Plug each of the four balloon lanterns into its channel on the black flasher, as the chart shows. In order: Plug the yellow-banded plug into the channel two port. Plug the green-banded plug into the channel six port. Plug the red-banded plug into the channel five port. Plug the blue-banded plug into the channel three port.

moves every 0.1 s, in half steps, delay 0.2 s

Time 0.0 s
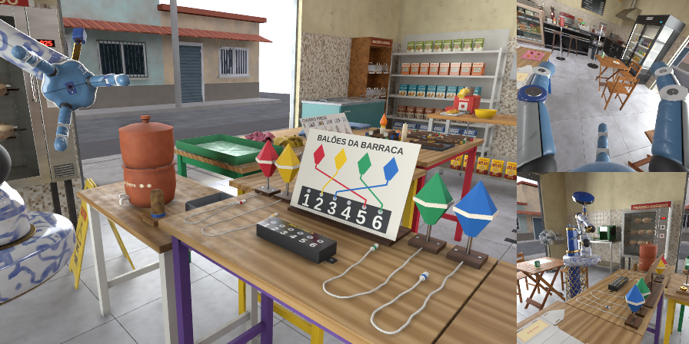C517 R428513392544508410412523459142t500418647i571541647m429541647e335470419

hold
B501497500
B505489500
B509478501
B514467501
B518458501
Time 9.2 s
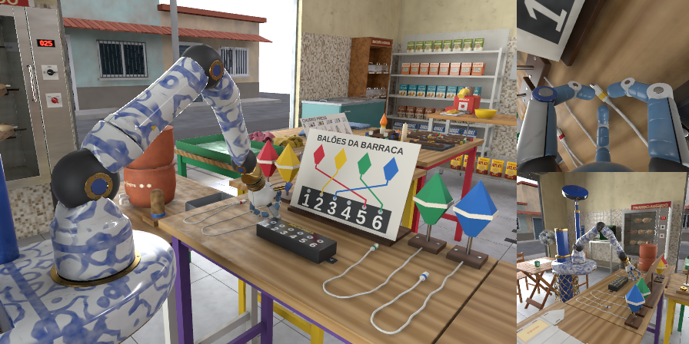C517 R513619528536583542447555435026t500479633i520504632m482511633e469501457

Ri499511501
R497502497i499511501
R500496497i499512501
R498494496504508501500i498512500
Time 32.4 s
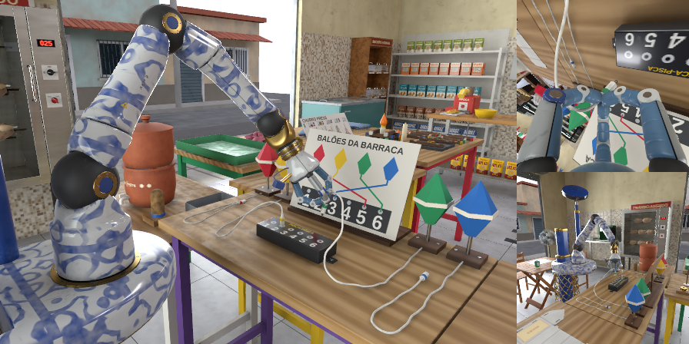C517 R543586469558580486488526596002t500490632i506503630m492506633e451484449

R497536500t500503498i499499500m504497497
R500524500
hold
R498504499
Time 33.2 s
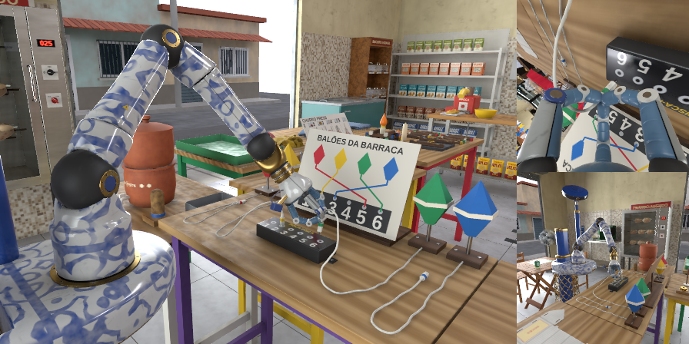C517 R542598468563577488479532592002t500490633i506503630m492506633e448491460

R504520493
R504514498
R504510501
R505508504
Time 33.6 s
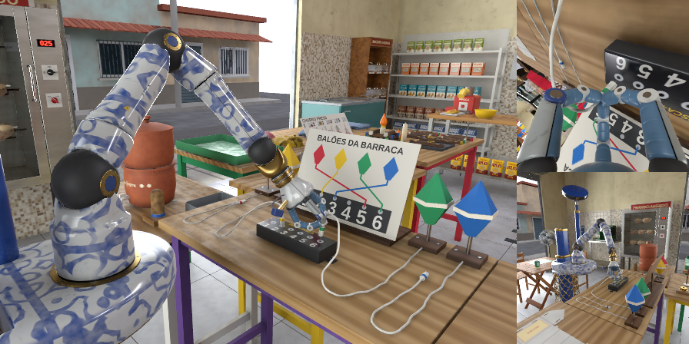C517 R542601467563577489480530593002t500490633i506503630m492506633e448493463

R503506503
R500506500
R497506500
R493506499500498500500t500504497m505496496
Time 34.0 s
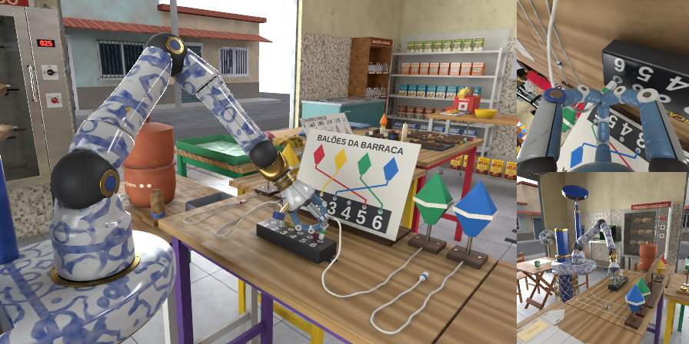C517 R543602468563577489480530593002t500490633i505503630m492506633e449495464

R490506499499498507500i498499499m506496496
R492506501501500514500t500505497
R497502500504500524500
R500500500504498532500
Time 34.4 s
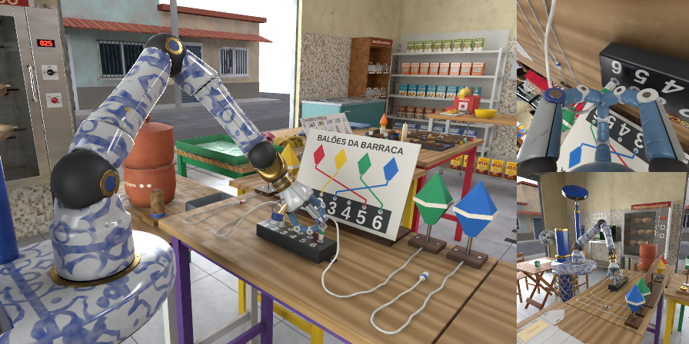C517 R542603468562578489479530593002t500490633i505503630m491505633e449494463

R501498498505498535500m507496495
R500498500504500532500
R499498502503500521500
hold
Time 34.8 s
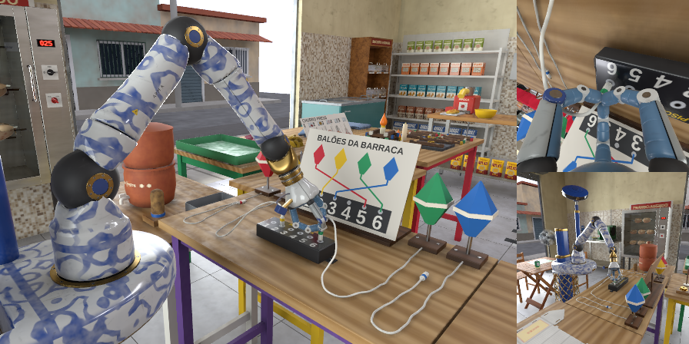C517 R541604468545589491474523594002t500490633i505503630m491506633e464488446

Rt500504498m506496496
Ri499500500m505496496
R501500498502500501500t500503498i501500500m504497497
hold
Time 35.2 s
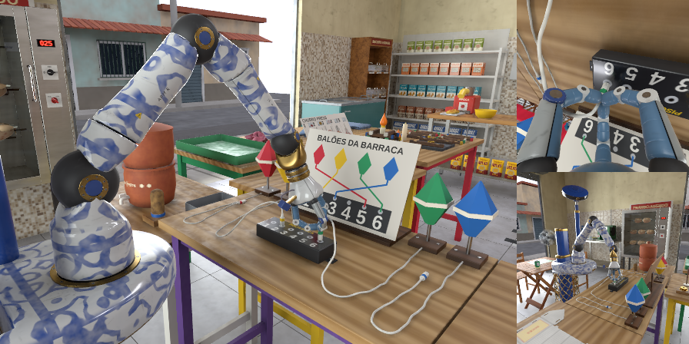C517 R541604468537593492472519594002t500490633i505503630m491506633e469489440

R500502500
R500506500
R500510500
R500514500i499500500
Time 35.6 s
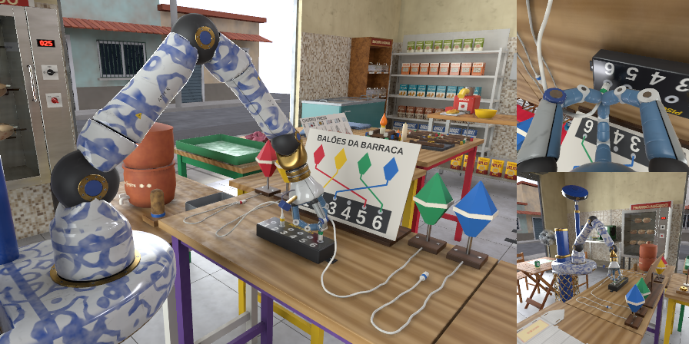C517 R541604468537593493472519594003t500490633i506503630m491506633e469488440

R500518500t500504498m505496497
R498520499i498499499
R500522497m506495497
Rt500505498i497498498m507495496
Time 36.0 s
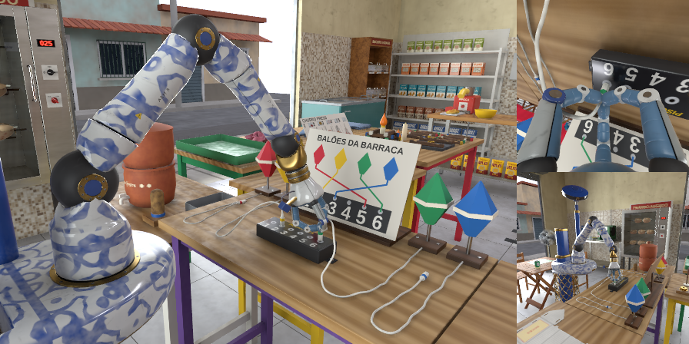C517 R541604468537593493472518594003t500490632i506503630m491507632e470489440

hold
hold
R500506500t500503498i499499499m505496497
R500500500t500497500i505503501m498500499
R499494502500500500500t500489501i513507502m491504500
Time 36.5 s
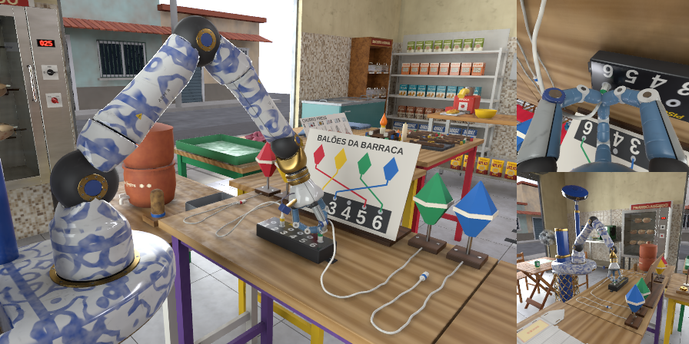C517 R541605468537593493472518594003t500490632i506503630m491506632e470489441

R496490502t500486502i515509503m488506501
R492482501t500489501
R489476501t500495500
R482466503t500499499m498501500
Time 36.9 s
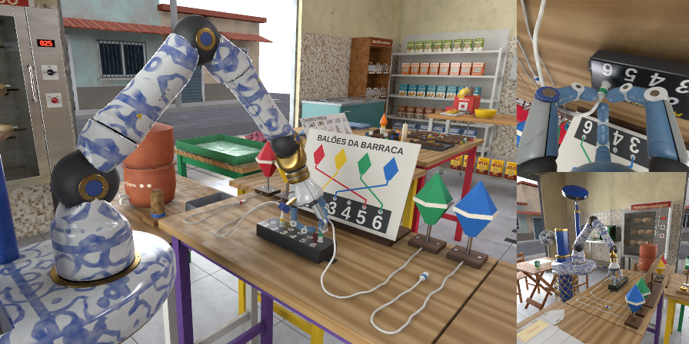C517 R540604468537593493472518594021t500480633i515509632m485509632e469489440

R478458505
R473444504
R469434506500496500500
R461422512496484499500
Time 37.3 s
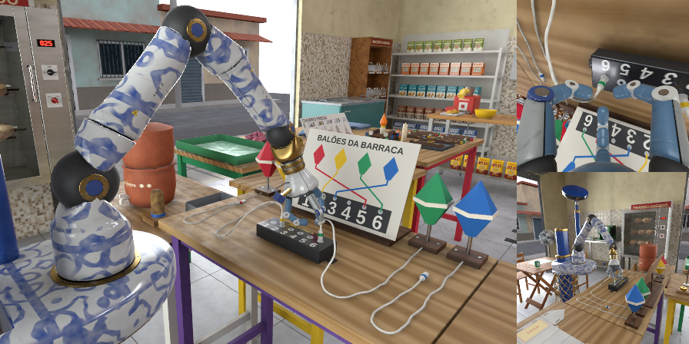C517 R537598469537593493472518594033t500475633i521512633m479512633e465484438

R455418520491472498500
R441424539490460497500
R430438559487454497500
R426460576485450496500
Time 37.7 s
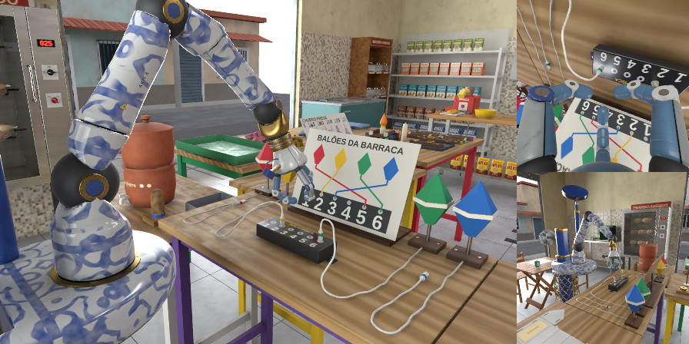C517 R529582471539592495462521590033t500476632i521512633m479512633e455476431

R425480586487450494500
R427498590488450495500
R427508593490450494500
R430516593488450493500
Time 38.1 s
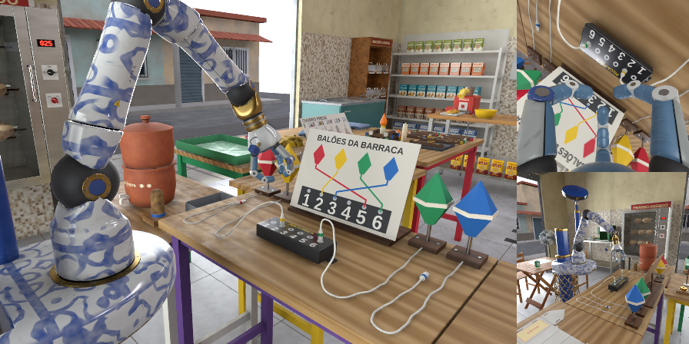C517 R514573486543590501434531569033t500476632i521512633m479512633e446473430

R432520594488452493500
R433524593489452491500
R433524593489450491500
R433524593489450491500
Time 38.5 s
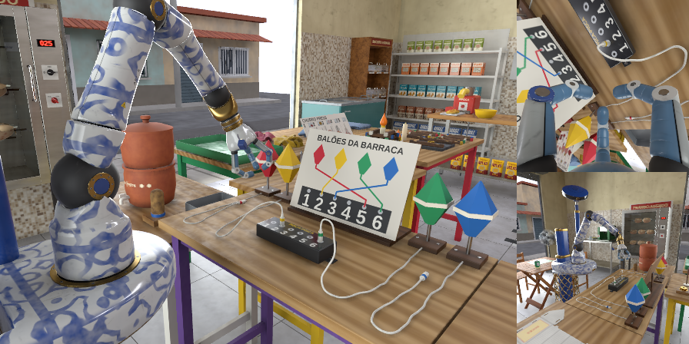C517 R499575506546589509416539537033t500476632i521512633m479512633e445475437

R434526594491450489500
R439532592492452488500
R443540593492452488500
R453552591492450488500
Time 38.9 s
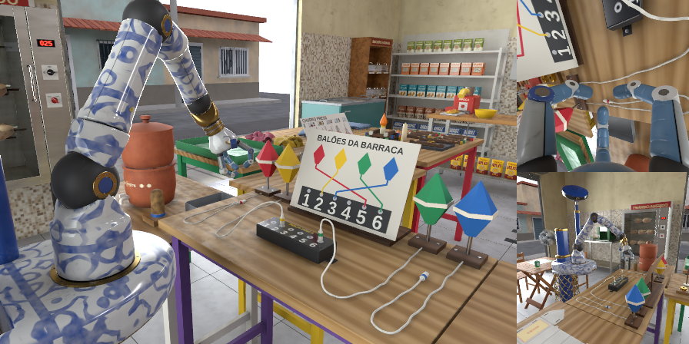C517 R485581527547586518412547502033t500476632i521512633m479512633e444481448

R465562585492450488500
R483570570493456489500
R502572551495462491500
R513564532496470492500
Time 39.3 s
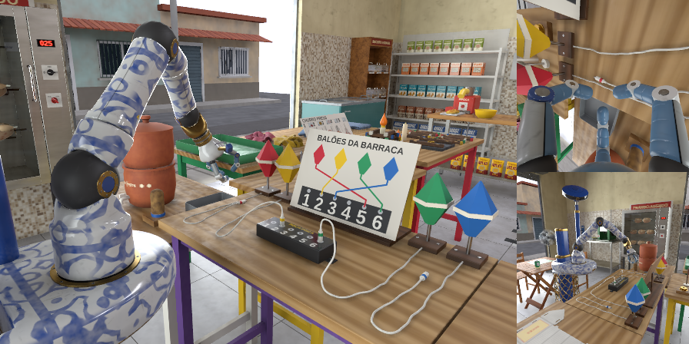C517 R474591546546584528422553467033t500476632i521512633m479512633e444491462

R516554518500478494500
R515538510501486496500
R513526506500492497500
R509514502
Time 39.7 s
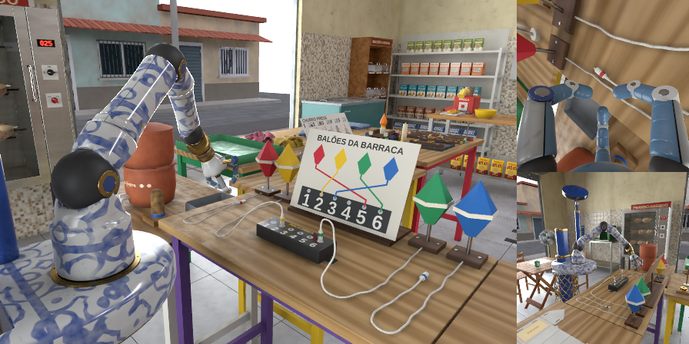C517 R475605555543583535435556448033t500476632i521512633m479512633e446501470

hold
hold
hold
R512510507502502501500t500503500i497498499m502499499
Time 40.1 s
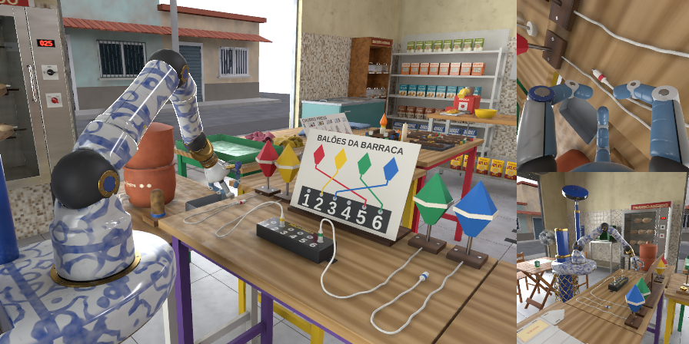C517 R477609555543583536438556446033t500476632i521512633m479512633e447503472

R523522514t500504499i496497498m504497498
R529534519500504500500t500503500i498499500m502499500
R527540520501506498500t500503499i496498498m504498498
R520536517t500506497i491495495m508495495
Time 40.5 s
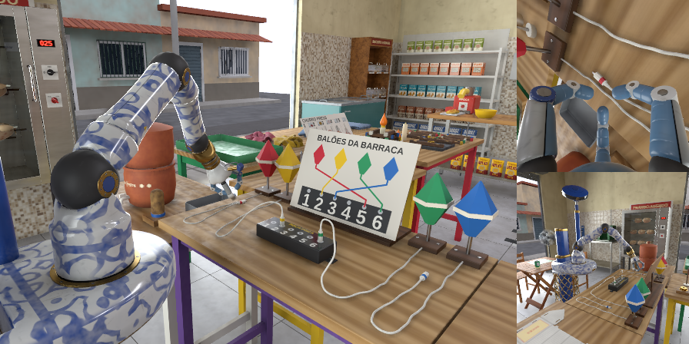C517 R479611557543583537437556447029t500478632i519511632m481511632e448505473

R509528511t500499501i500500501m499500501
R503520505i503502502
R500514503
hold
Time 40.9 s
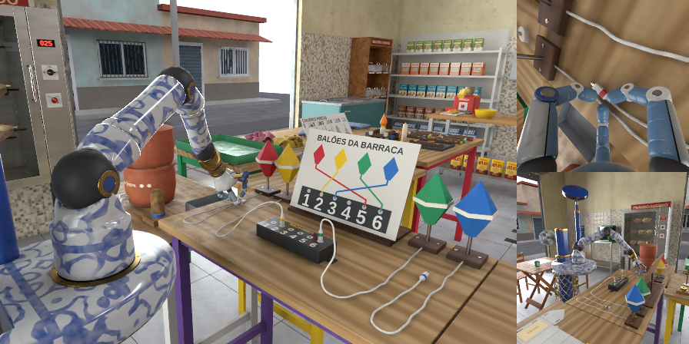C517 R483619560544582536436557449017t500482631i513508630m486508629e450513477

Rm498502501
hold
Ri501501501m497502502
Rt500504500i499499501m501500502
Rt500506499i496498500m503499501
Rt500506500i496498500m503498501
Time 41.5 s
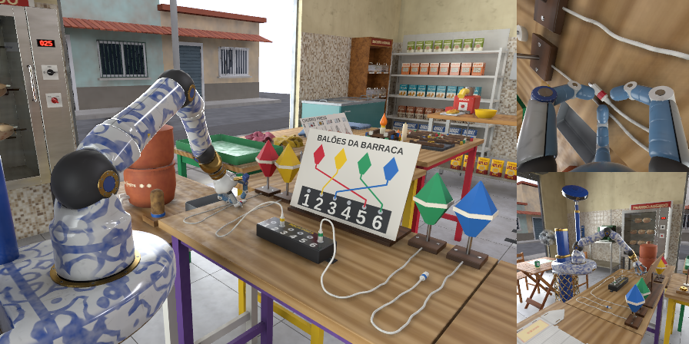C517 R483620561544582536436557449025t500478633i518510632m483509632e450514478

Rt500504500i495498500m504498501
Rt500504500i496498500m504498500
Rt500504500i496498500m504498500
Rt500504500i496497500m504498500
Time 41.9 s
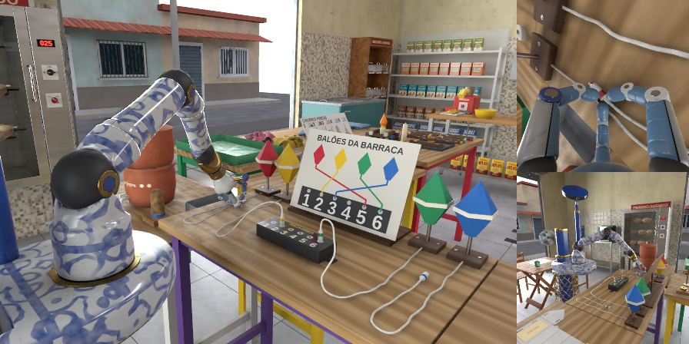C517 R483620561544582536436557449015t500485633i513508633m487507632e449514478

Rt500499500i496497500m502500501
Rt500499500i498499500m499500500
Rt500502499i497498498m503498498
Rt500505497i495498496m505497496
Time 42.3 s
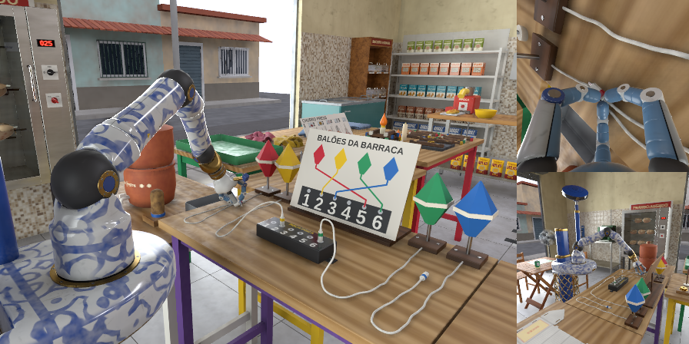C517 R483620561544582536436557449008t500487633i510505633m489506633e449514478

Rm506497496
R502500501t500504498
R502496501
R500492500
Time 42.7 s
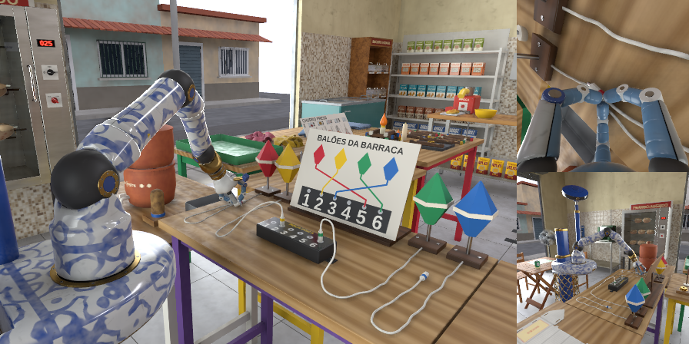C517 R483620561544582536436557449006t500490631i509505633m489506632e449514478

R500484500m505497497
R500476500i496499497m504498497
R500464497t500500501m504498498
R495456496t500500501m504499498
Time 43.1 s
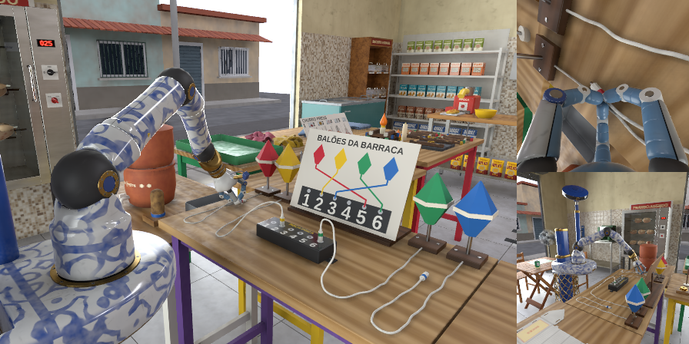C517 R483618561544582536436557449004t500492630i509504632m490505632e450513477

R491452495
R492456494i496499498
R494466495
R497478497
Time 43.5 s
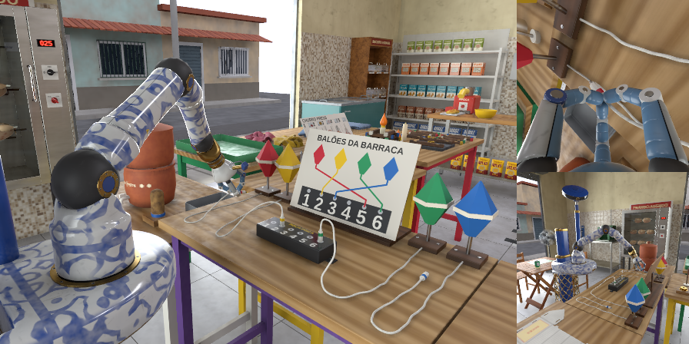C517 R482609560544582536436557449003t500492631i509504632m490504632e450508474

R498490499
hold
hold
hold
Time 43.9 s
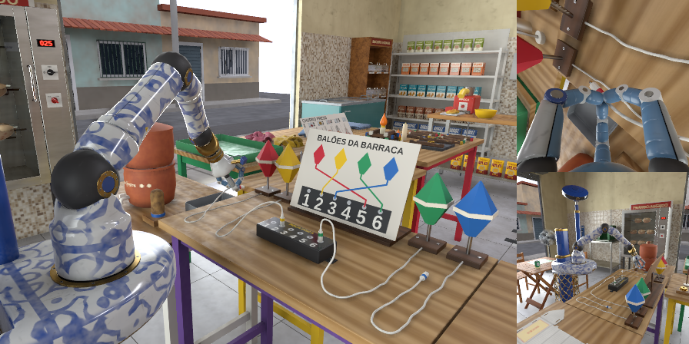C517 R481605559544582536436557449003t500492631i509504632m490504632e449504472

R501476498499510504500
R504452495495520509500
R509434489493528515500t500501500m505498497
R515430482490536518500i495498497
R523428467489544522500m506498497
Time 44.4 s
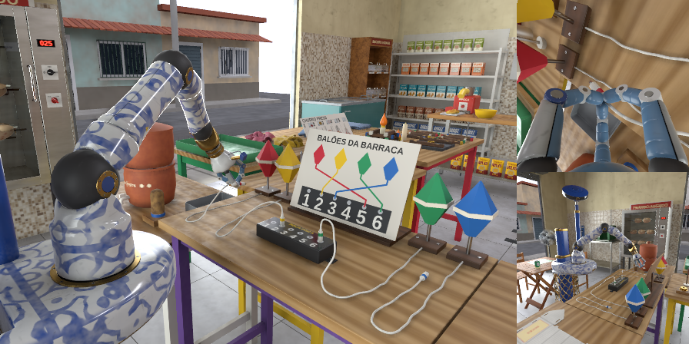C517 R482600559544584532431554453003t500492631i509504632m490504632e450503470

R531432453489548525500t500502499i494498496
R542444441493548528500
R545458434494548529500
R550470427494548529500
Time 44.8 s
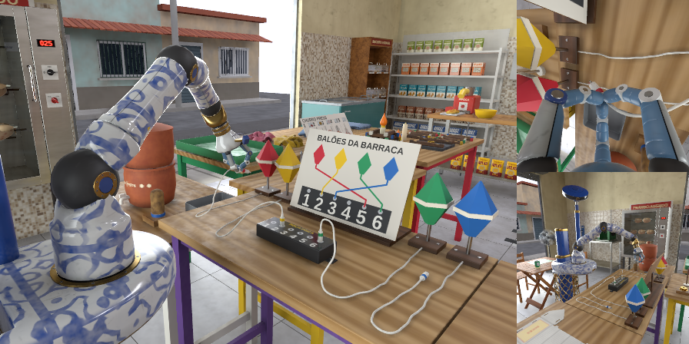C517 R486586552538592514412540474003t500492631i509504633m491504632e454501467

R550478425497548529500m506497496
R554486423500546528500
R554494420501546530500
R554498420504548532500
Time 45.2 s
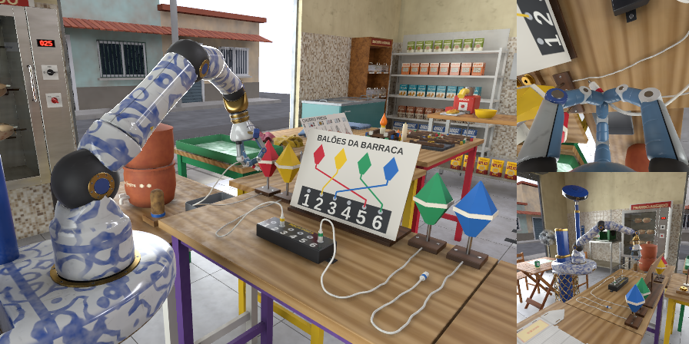C517 R496579537521598501402520506002t500493630i509504633m491504633e462498460

R554500420507548532500
R554500417508546530500
R554500417512546529500
R554500417515546528500
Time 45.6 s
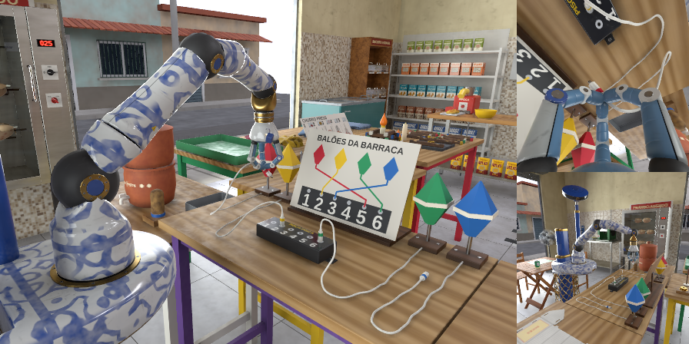C517 R506578520499600501408498539002t500493630i509504633m491504633e471496449

R554500417517544527500
R551502417518544525500
R550502419520544522500
R551502417525544521500e520494410
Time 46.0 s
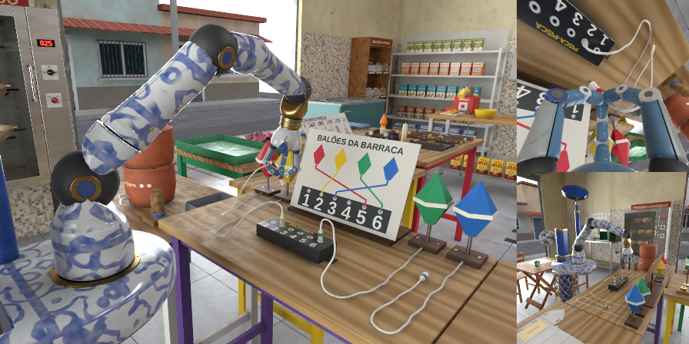C517 R517578503481597515428476565002t500493630i509504633m491504633e479493433

R551506417526546519500e519498409
R544524422527544517500
R539542431528544513500
R530558449526538509500
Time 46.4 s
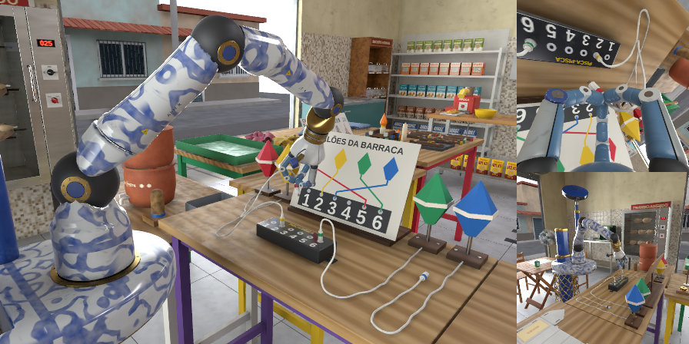C517 R528578487476589539458454579002t500493630i509504633m491504633e483492415

R518566466520530507500
R510564482513520503500
R504554493
R500538497
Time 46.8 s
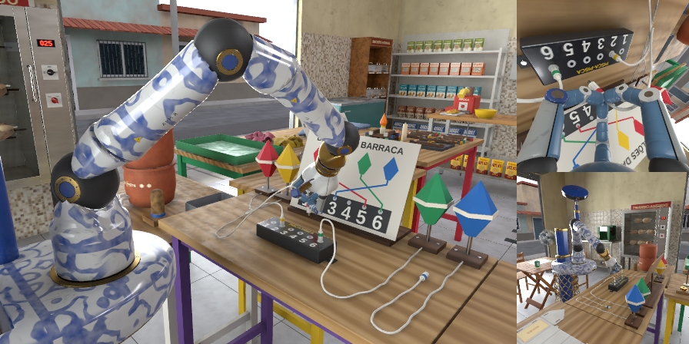C517 R534589476483578560485438577002t500493630i509504633m491504633e488496400

R500524500500502500500
R500512500
hold
hold
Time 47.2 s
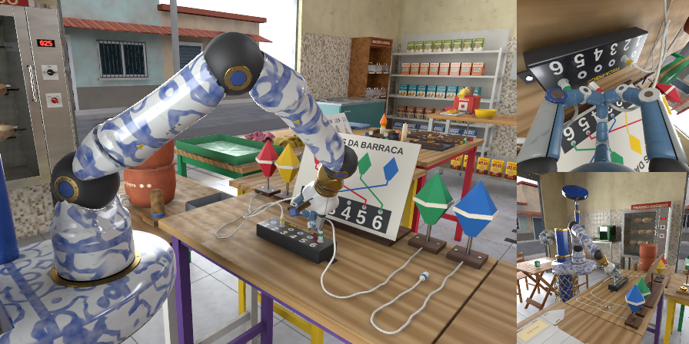C517 R535598475486576563488436576002t500493630i509504633m491504633e491501398

hold
R498506496
R498512493500498500500
R500514494
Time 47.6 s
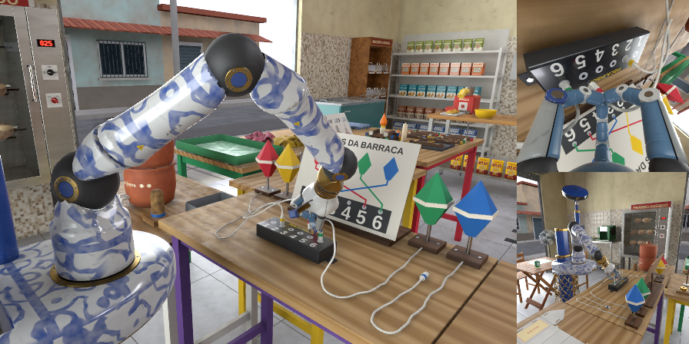C517 R535599475486576563489436576002t500493630i509504633m491504633e491501398

R503512500
R502510504
R500506506
R500506503
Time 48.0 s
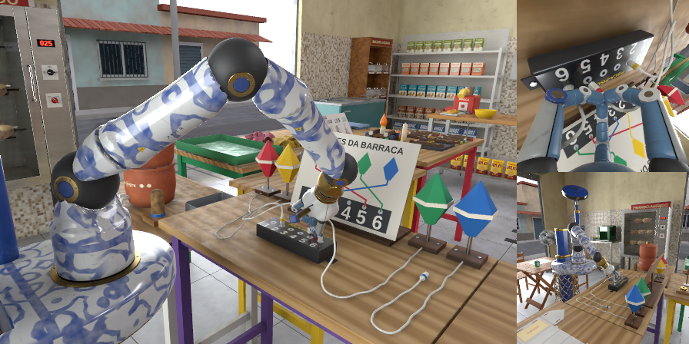C517 R535602475485576563488436576002t500493630i509504633m491504633e493503397

R500506500
R500506497
R502506494498500499500
R501506493491500495500
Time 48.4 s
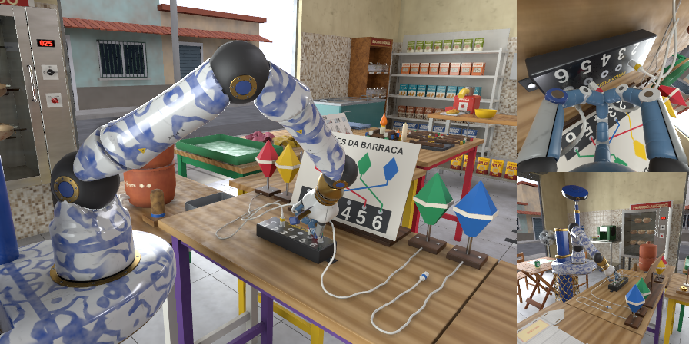C517 R535603475485576563488436576002t500493630i509504633m491504633e493504398

R500504494482498493500
R500504497475498492500t500501500i494497496
R500504500470500493500
R502502501468500491500
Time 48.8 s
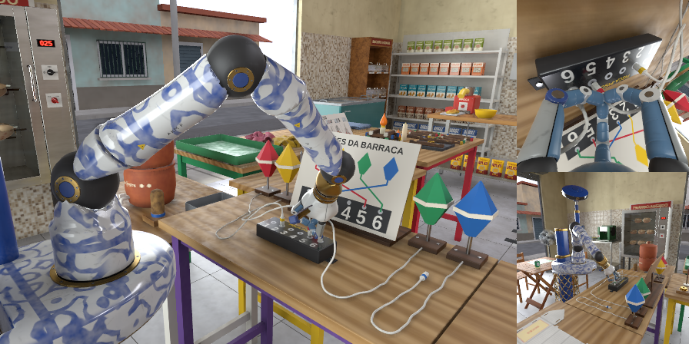C517 R535604474488582556485442580002t500493630i509505632m491505633e492502400

R500502503471500491500
R500502500481500495500
hold
hold
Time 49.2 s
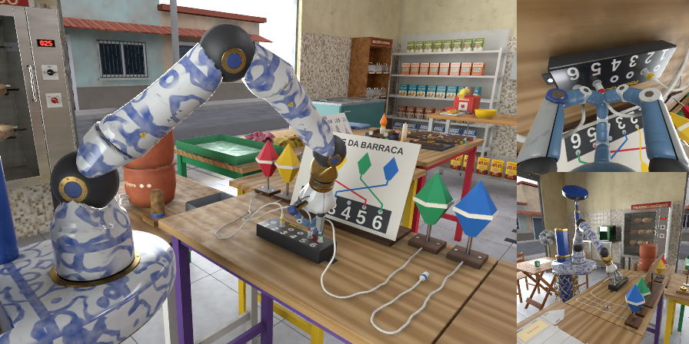C517 R535604474493592539482461590003t500493631i509504632m490505633e488496412

hold
R502504501
R502508501
R502512501
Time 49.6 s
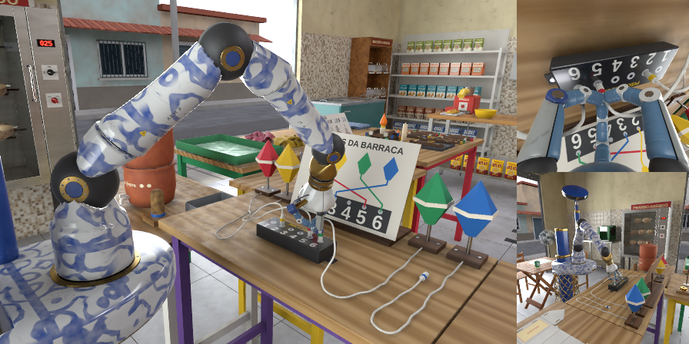C517 R535604473493593537482462591003t500493631i509504632m490504633e487495414

R500514500
R500516500
R500518500
R500520500
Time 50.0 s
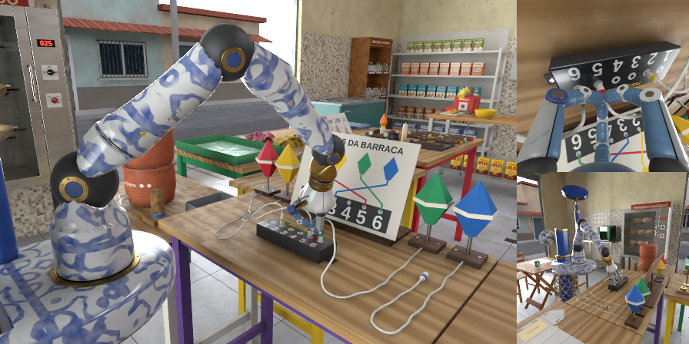C517 R535605473493593537482462591003t500493630i509505632m490505632e487496414

hold
hold
R500506500t500499500i495497497m505498497
R500500500500500500500t500493501i502501499m499501499
R498496499t500485503i509506501m491506501
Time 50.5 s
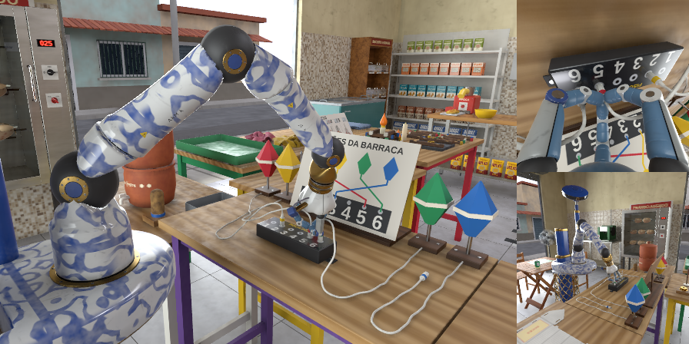C517 R535606474493593537482462591003t500493630i509505632m490505632e488496414

R501490496t500484504i511507501m489507501
R501482493t500489501i510506501m490506501
R502476488
R503466481
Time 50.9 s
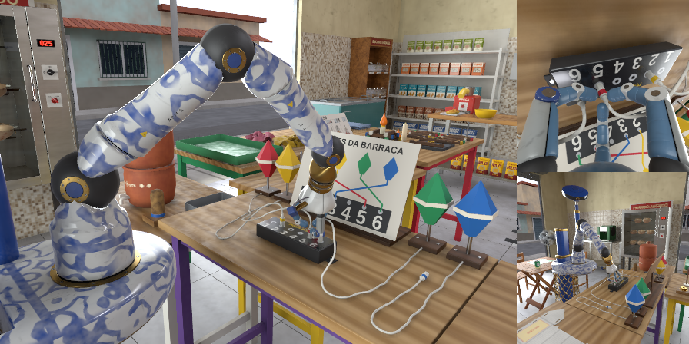C517 R535605473493593537482462591022t500480633i516509632m484509632e487496414

R504458477
R503446474
R506438471500504500500
R509430468502518504500
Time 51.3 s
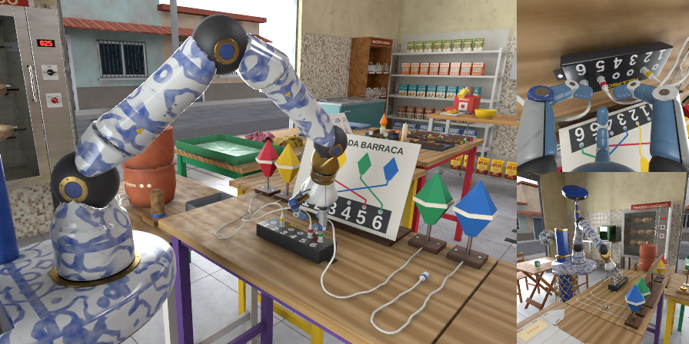C517 R536598470493593537482462591033t500475633i521512632m479512633e484492412

R511426462502532507500
R523430454505544509500
R536440447505552512500
R552460441507554514500
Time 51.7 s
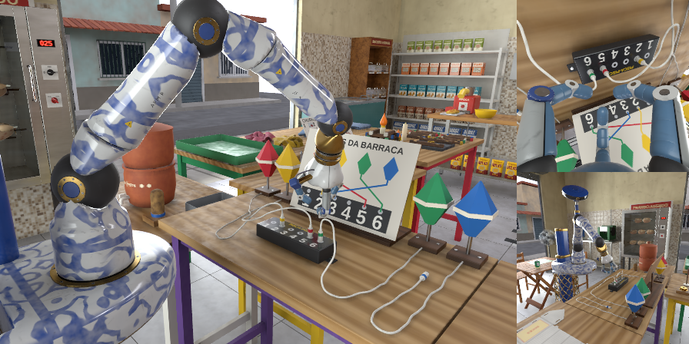C517 R538583463496592539494461592034t500475633i521512632m478512633e476485408

R563478440508556512500
R569498443508556512500
R572510445508556512500
R573520447511556512500
